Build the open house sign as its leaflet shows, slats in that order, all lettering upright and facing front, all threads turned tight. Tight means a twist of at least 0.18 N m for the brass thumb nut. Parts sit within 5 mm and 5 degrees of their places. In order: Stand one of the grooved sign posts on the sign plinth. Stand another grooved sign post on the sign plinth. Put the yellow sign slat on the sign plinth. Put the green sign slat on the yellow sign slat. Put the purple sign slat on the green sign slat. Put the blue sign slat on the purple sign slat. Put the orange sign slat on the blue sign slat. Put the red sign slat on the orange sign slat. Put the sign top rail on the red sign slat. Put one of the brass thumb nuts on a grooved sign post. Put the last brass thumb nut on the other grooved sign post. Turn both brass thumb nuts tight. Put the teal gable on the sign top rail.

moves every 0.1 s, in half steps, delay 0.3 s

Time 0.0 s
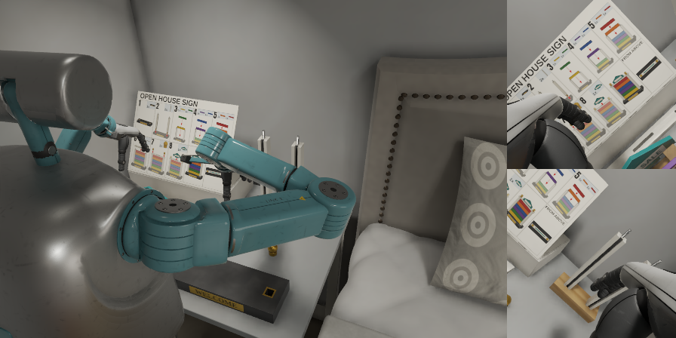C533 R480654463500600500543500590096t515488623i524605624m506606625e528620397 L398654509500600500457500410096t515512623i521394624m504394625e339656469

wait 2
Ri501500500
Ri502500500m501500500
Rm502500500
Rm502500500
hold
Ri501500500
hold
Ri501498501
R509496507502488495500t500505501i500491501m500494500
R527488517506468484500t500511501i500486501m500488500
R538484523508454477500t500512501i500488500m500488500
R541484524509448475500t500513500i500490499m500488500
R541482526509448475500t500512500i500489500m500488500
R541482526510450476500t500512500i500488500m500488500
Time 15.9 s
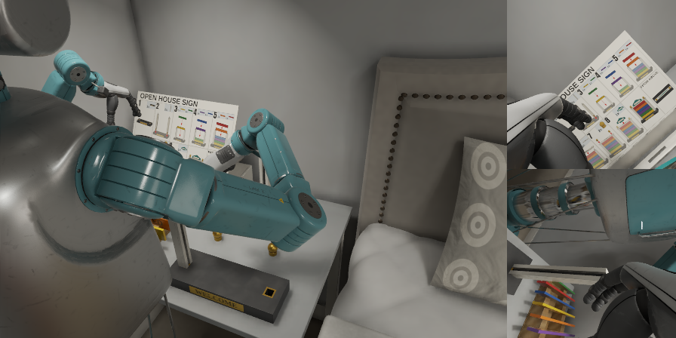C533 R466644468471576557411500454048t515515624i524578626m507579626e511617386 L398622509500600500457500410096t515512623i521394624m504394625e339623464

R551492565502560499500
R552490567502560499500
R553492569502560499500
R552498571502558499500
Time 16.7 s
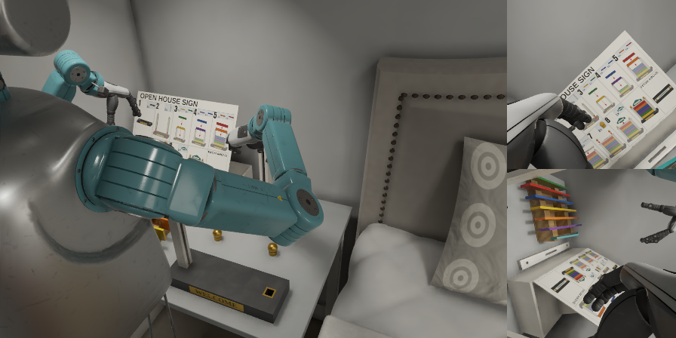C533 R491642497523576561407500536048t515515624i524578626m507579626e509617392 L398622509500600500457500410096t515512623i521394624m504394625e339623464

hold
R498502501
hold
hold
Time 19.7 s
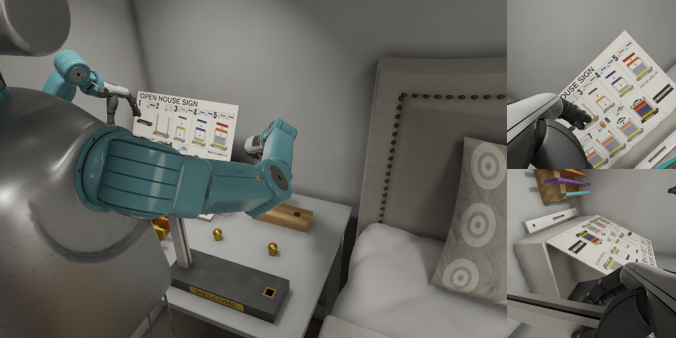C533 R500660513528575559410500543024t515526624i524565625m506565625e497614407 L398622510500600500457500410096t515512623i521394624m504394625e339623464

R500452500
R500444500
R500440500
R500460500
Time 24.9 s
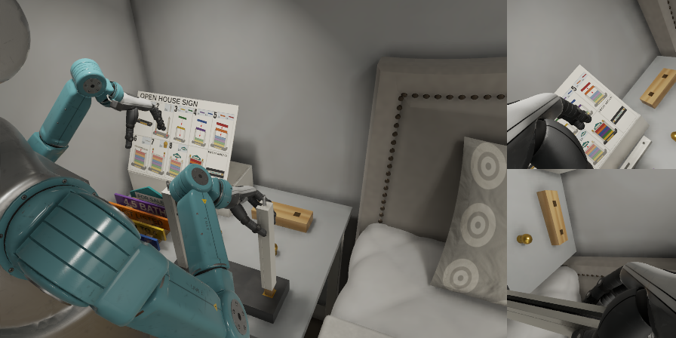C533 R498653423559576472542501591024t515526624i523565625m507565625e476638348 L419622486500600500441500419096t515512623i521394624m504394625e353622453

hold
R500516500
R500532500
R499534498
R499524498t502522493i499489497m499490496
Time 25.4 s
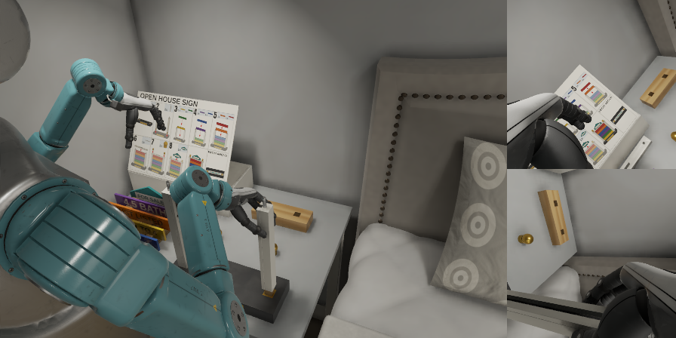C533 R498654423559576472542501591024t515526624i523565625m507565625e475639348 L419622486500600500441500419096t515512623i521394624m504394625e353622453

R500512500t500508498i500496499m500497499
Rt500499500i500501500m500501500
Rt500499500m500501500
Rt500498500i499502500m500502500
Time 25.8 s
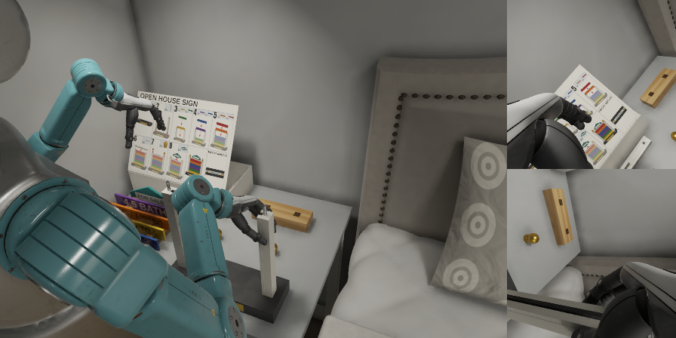C533 R498660423559576472542501591024t515526624i524565625m507565625e474640346 L419622486500600500441500419096t515512623i521394624m504394625e353622453

Rt500498500i500502500m500502500
Rt500495500i500506500m500507500
Rt500491500i500511500m500511500
Rt500493500
Ri500506500
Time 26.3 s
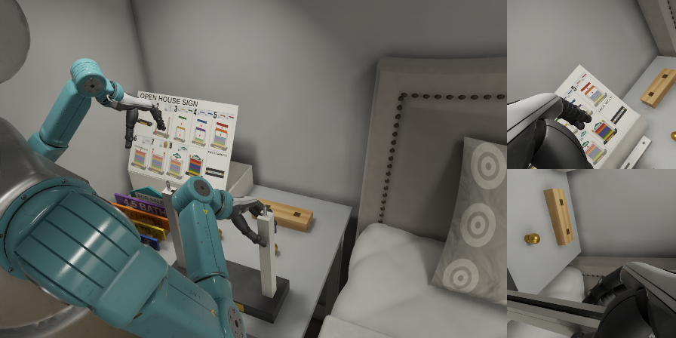C533 R498660423559576472542501591031t515522624i523568625m507568626e474640346 L419622486500600500441500419096t515512623i521394624m504394625e353622453

hold
hold
hold
hold
hold
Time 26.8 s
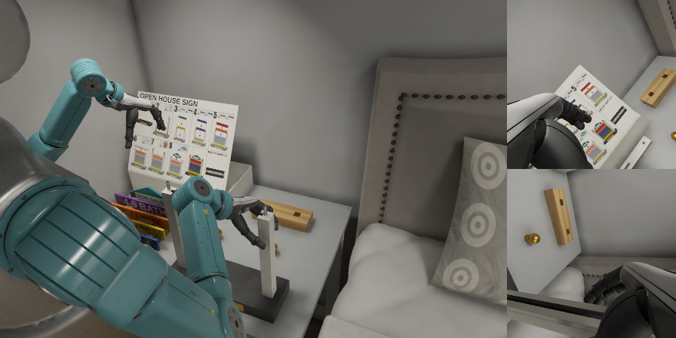C533 R498660423559576472542501591049t515515624i524578625m507578626e474640346 L419622486500600500441500419096t515512623i523395624m505394625e353622453

hold
Li501500500m501500500
Li502500500
Lm502500500
Li502500500
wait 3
R482476508
R464452517
R456440523
R461436521503500503500e490488543
R481422510516500513500e501490528
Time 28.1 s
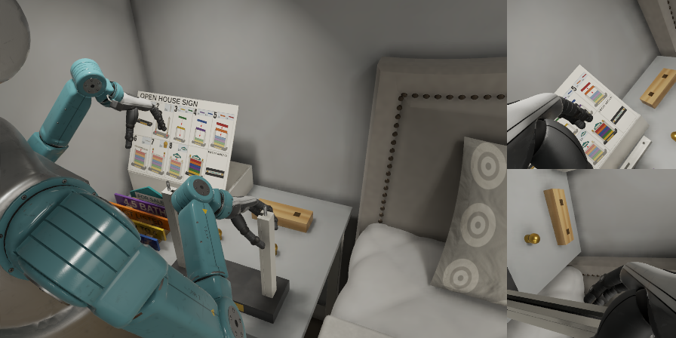C533 R497659424559576472542501591049t515515624i524578625m507578626e474639347 L419622486500600500441500419096t515512623i524395624m506394625e353622453

R503408503529498522500e510492513
R520402496537498530500e512494503
R527402493540498533500e514494503
R529404492542498532500e528488504
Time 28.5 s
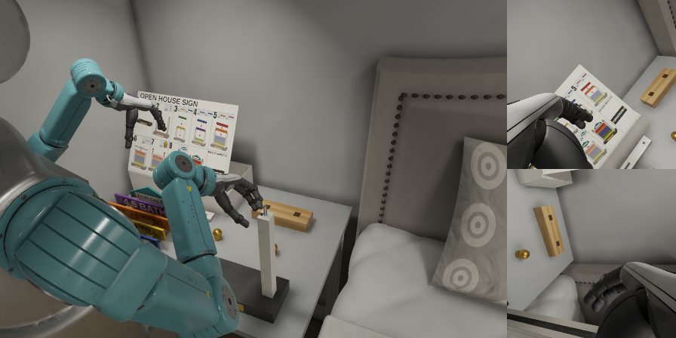C533 R489642428554581479542496591049t515515624i524578625m507578626e472637356 L419622486500600500441500419096t515512623i524395624m506394625e353623453

R531406491542498532500e552480500
R530406489542496532500e569472493
R528412490539496531500e568470486
R517444495526498520500e544480490
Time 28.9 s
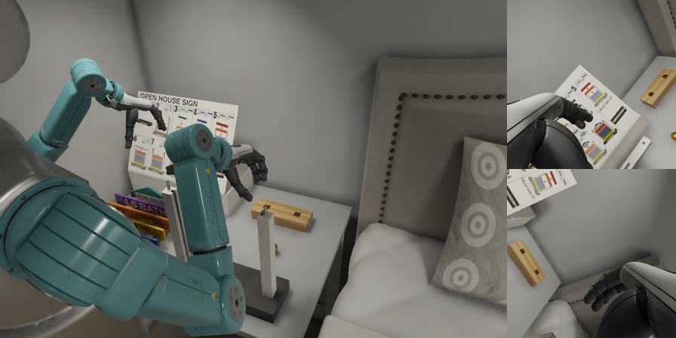C533 R493624428536593502542482589049t515515624i524578625m507578626e475635356 L419622486500600500441500419096t515512623i524395624m506394625e353623453

R506480498
hold
hold
hold
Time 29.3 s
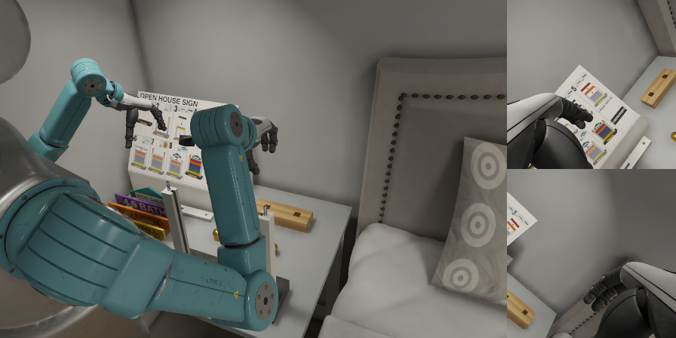C533 R498607427516595528546468583049t515515624i524578625m507578626e488630355 L419622486500600500441500419096t515512623i524395624m506394625e353623453

B500496499
B499483495
B498468490
B497457487
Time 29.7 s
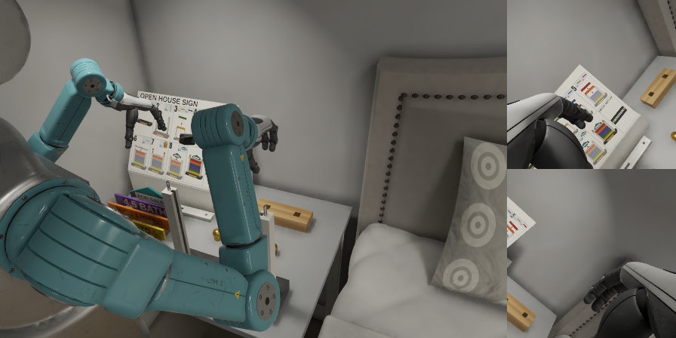C533 R498607427516595528546468583049t515515624i524578625m507578626e488630355 L419622486500600500441500419096t515512623i524395624m506394625e353623453

B497454487
B497460489
B498474492
hold
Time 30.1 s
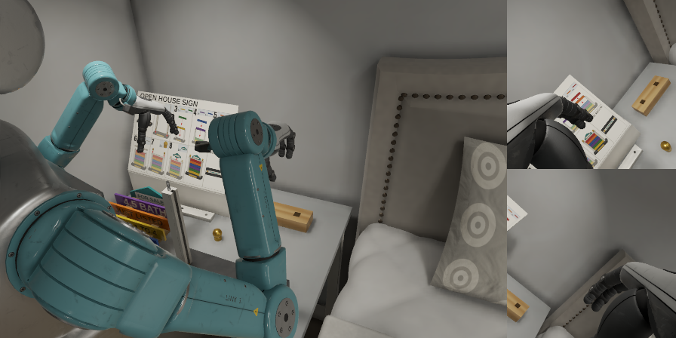C533 R512607414517595528548468581049t515515624i524578625m507578626e501630340 L435622475500600500438500421096t515512623i524395624m506394625e370623443

hold
hold
hold
hold
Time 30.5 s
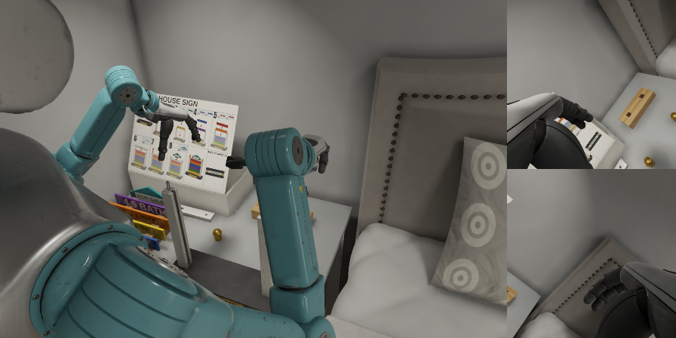C533 R521607405517595528550468580049t515515624i524578625m507578626e507630334 L445622468500600500437500423096t515512623i524395624m506394625e377623439

hold
hold
hold
hold
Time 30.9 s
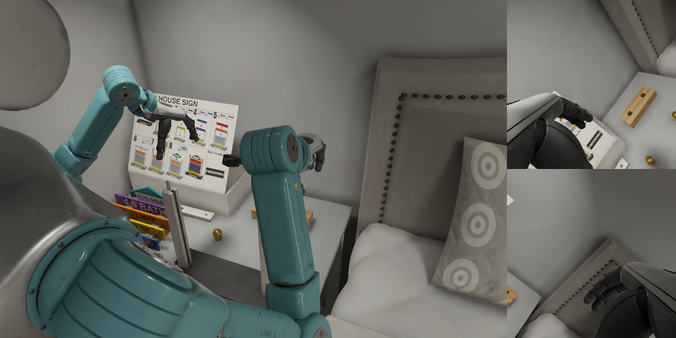C533 R520607406517595527550468580049t515515624i524578625m507578626e506630334 L444622469500600500437500422096t515512623i524395624m506394625e376623439

L475532508504496498500t500499500i500503501m500501500
L448566520508494494500t500494501i500510501m500507500
L430582525510492493500t500489501i500515501m500512500
L428580526510492493500t500485501i500512500m500512500
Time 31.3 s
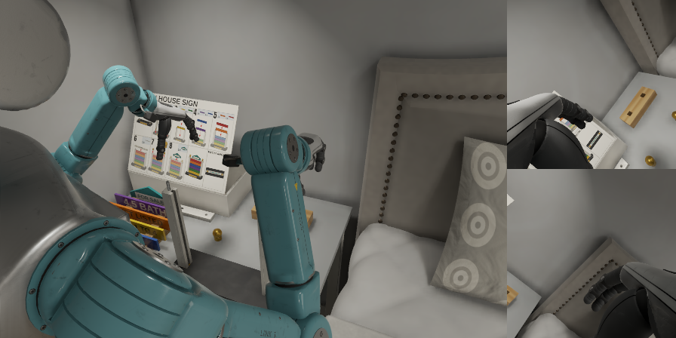C533 R520607406517595527550468580049t515515624i524578625m507578626e506630334 L444622469500600500437500422096t515512623i524395624m506394625e376623439

L429580528510492493500t500487500i500510499m500512500
L429580528512492493500t500488500i500511500m500512500
L427580527512490493500t500487500i500512500m500512500
L427580527510490493500t500487500i500513500m500512500
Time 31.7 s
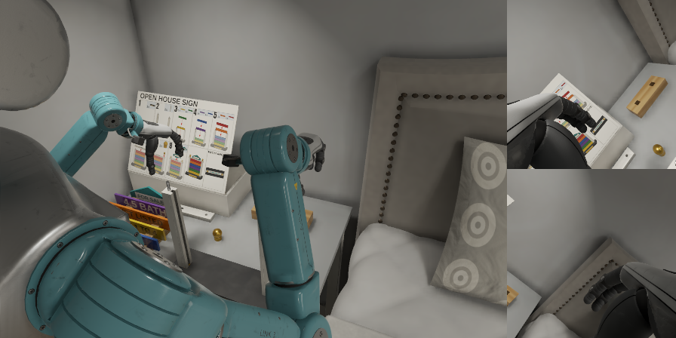C533 R519607406517595527550468580049t515515624i524578625m507578626e506630334 L431637474504600506441507419080t515502624i524409626m506404625e357629430

L429580528511490495500t500489500i500512500m500512500
L431580527511492495500t500490500i500512500m500512500
L430580525510492493500t500491500i500512500m500512500
L428580526512490493500t500491500i500505500m500512500
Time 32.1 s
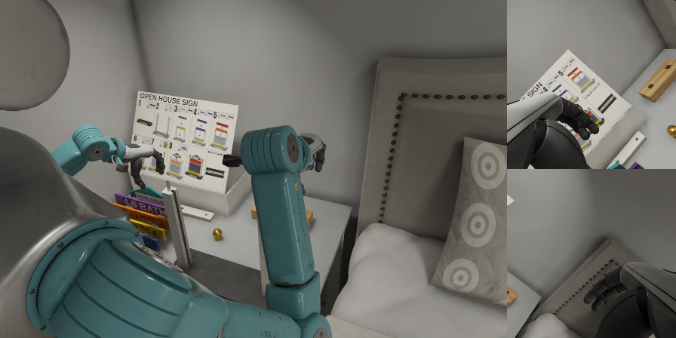C533 R520607406517595527550468580049t515515624i524578625m507578626e506630334 L414656481509598515448518417047t515484624i524424625m506420625e337631412

L428580526512490493500t500490500i500505500m500505500
L432580524510492493500t500496500i500503500m500505500
L448580520508494494500t500496500m500503500
L464580513506494498500t500497499i500502499m500503499
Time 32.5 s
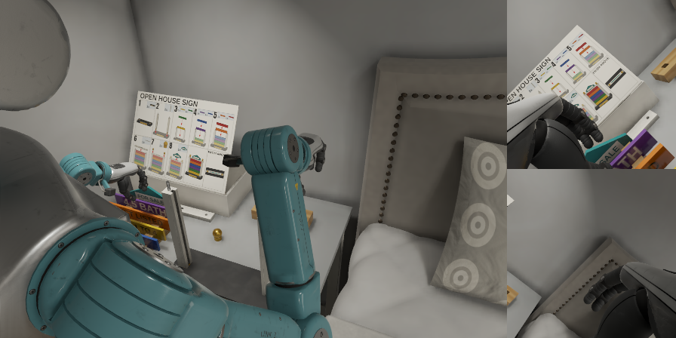C533 R520607406517595527550468580049t515515624i524578625m507578626e506630334 L399673487512596524454527415024t515474625i524436625m506435626e331632401

L483576507t501485496i499508498m500507497
L494568502t500497499i500502499m500502499
L500542500502500499500t501490497i499505499m500505498
Lt499506502i500496501m500497502
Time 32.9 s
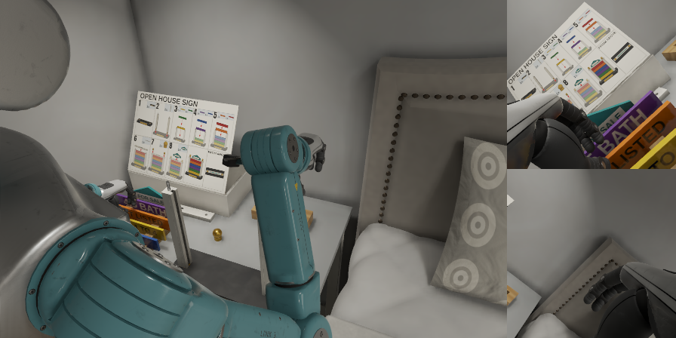C533 R520607406517595527550468580049t515515624i524578625m507578626e506630334 L389690490514595529459532415014t515468624i524439625m506439625e334634398

hold
hold
hold
L498520501
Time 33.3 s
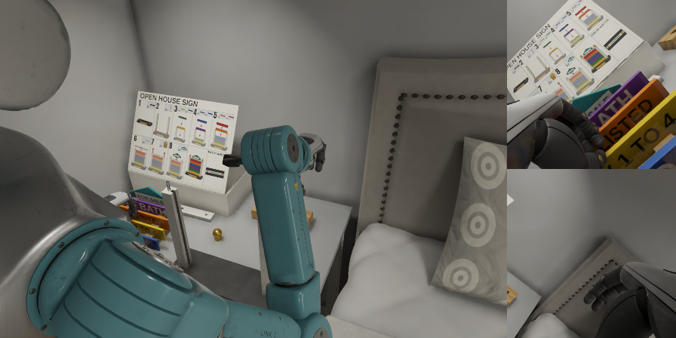C533 R520607406517595527550468580049t515515624i524578625m507578626e506630334 L389697491514594530459533415006t516462623i523442624m506441624e336635398

L498534501t500497500i500502500m500503500
L500528500t500495500i500504500m500505500
Lt500495500m500505500
Lt500497500i500504500m500505500
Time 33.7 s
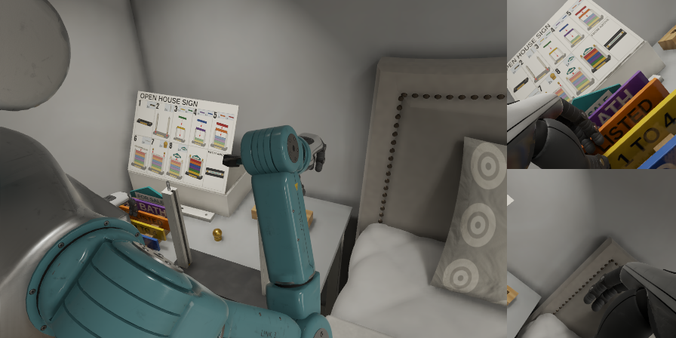C533 R520607406517595527550468580049t515515624i524578625m507578626e506630334 L389700491514594530459533415013t515467624i523439625m506439625e337636399

Lt500499499i500501500m500501499
Lt501494498i500502499m500503498
Lt501488496i499504498m500505497
Lt502484495i499505498m500507497
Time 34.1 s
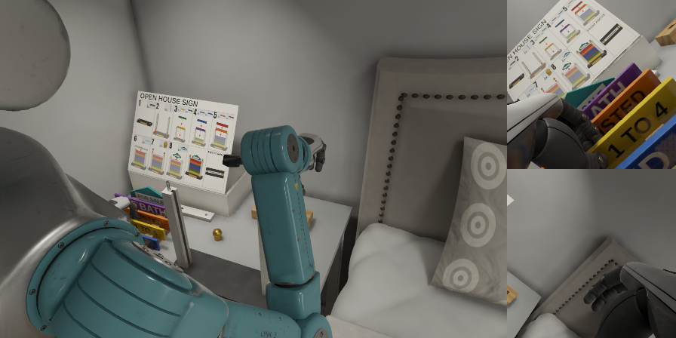C533 R520607406517595527550468580049t515515624i524578625m507578626e506630334 L389702491514594530459533415007t515464625i524442625m506443626e338636399

L500496500i499505498
L500474500
L500450500t501487495
L500426500i499506498
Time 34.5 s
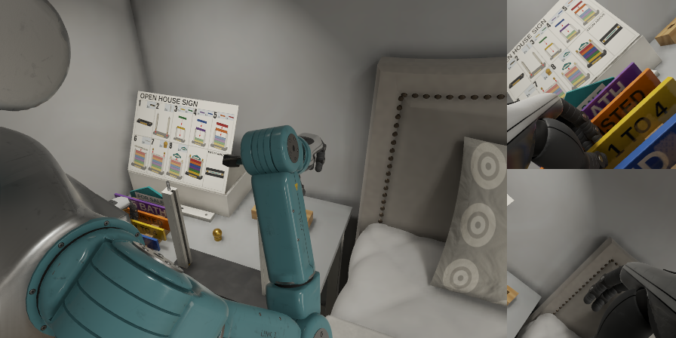C533 R520607406517595527550468580049t515515624i524578625m507578626e506630334 L389702491514594530459533415004t515463624i523443625m507444625e338636399

L500416500
L500444500
L500480500
L500498500
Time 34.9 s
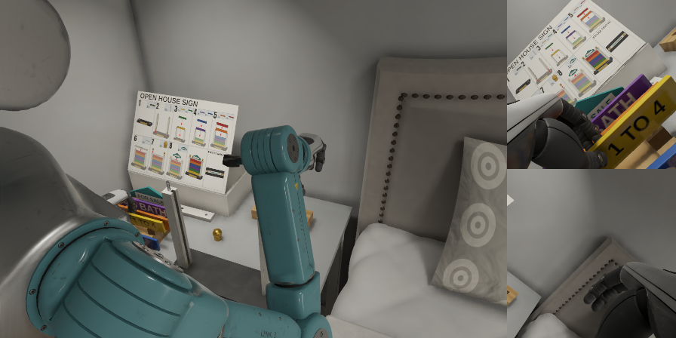C533 R520607406517595527550468580049t515515624i524578625m507578626e506630334 L389693490514594530459533415004t515462624i524443625m507444625e334634398

hold
hold
L523460492498500501500
L545418483
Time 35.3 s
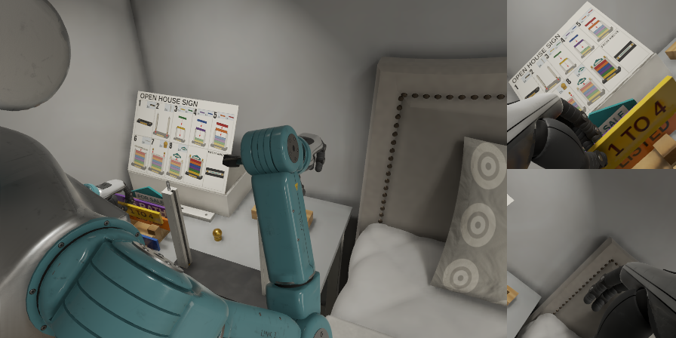C533 R520607406517595527550468580049t515515624i524578625m507578626e506630334 L389686490514594530459533415004t515462624i524444625m507444625e331632398

L554398479496500502500
L553400477497500503500
L554400479
L556402478496502502500
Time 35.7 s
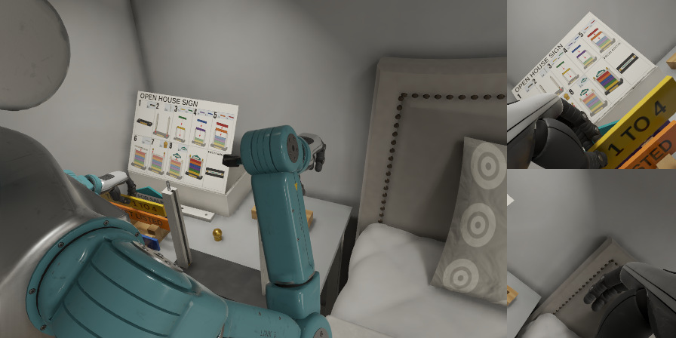C533 R520607406517595527550468580049t515515624i524578625m507578626e506630334 L396672488514595528459531414004t515462624i524444625m507444625e332633398

L556402478
L554400479496500502500
L554400479
L554400479496500502500e555490579
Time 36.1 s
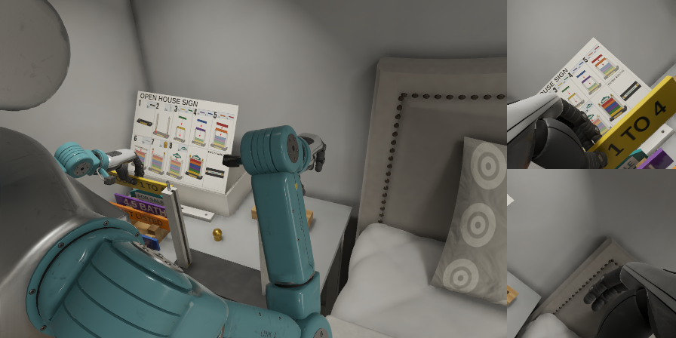C533 R520607406517595527550468580049t515515624i524578625m507578626e506630334 L406654484512596527458529414004t515462624i524444625m507444625e335634403

L554402479
L554402479496500502500
L557404476496500502500
L561410470496502502500
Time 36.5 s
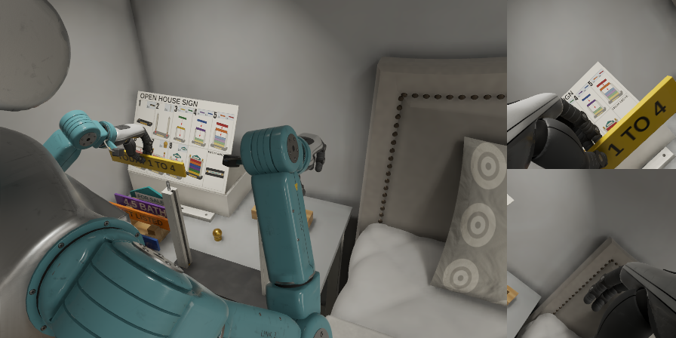C533 R520607406517595527550468580049t515515624i524578625m507578626e506630334 L419630478511596525458527413004t515462624i524444625m507444625e349632421

L570430455
L579454440498500501500e592464544
L585486429498500501500e546438557
L583512424e513410573
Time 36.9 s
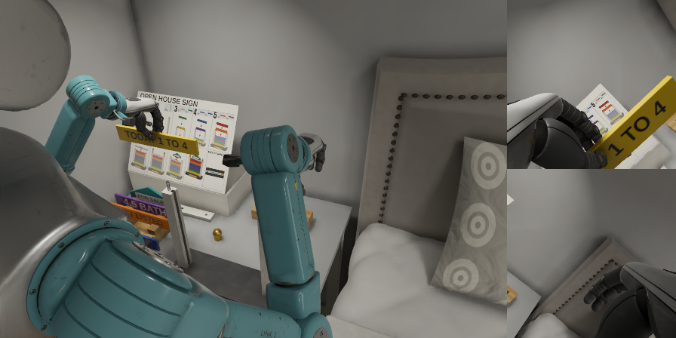C533 R520607406517595527550468580049t515515624i524578625m507578626e506630334 L432612472510597523457525413004t515462624i524444625m507444625e370626436

L574532423e517404567
L571540422e543410549
L573542421e566418533
L572542424e581432516
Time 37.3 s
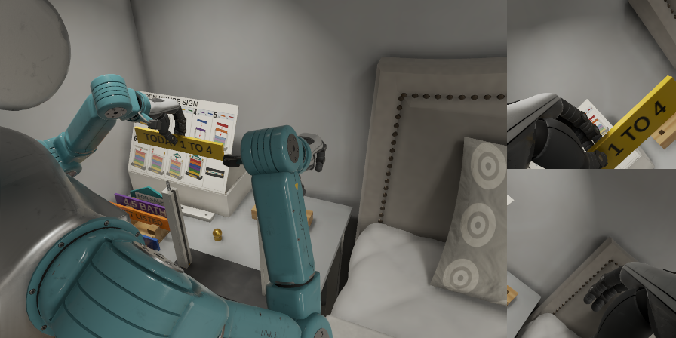C533 R519607406517595527550468580049t515515624i524578625m507578626e506630334 L450612456510597523457525413004t515462624i524444625m507444625e378610449

L560546436e574470495
L545546453e553506482
L525532472e528514484
hold
